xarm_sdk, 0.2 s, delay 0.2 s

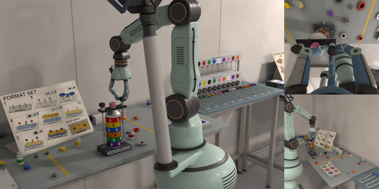R 287 28 1100, 0 2 -100, -71 -70 -1, 21, tips 0 -18 146, 17 9 146, -16 10 146. Base. Camera -763 1107 1539, 63 -73 -27, -76 -65 -2
arm.set_servo_cartesian([287.4, 27.7, 1100.1, -179.3, 0.6, -45.2])
arm.set_gripper_position(128)
arm.move_thumb(0.0, -17.7, 145.6)
arm.move_index(17.3, 9.4, 145.7)
arm.move_middle(-15.8, 10.0, 145.9)
base.move(0.0, 0.0, 0.0)

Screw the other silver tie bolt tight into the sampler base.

arm.set_servo_cartesian([287.7, 27.8, 1093.9, -179.2, 0.5, -45.2])
arm.set_gripper_position(40)
arm.move_thumb(0.0, -4.6, 139.2)
arm.move_index(-1.2, -0.1, 136.0)
arm.move_middle(2.9, 2.5, 135.9)
base.move(0.1, -0.2, 0.0)
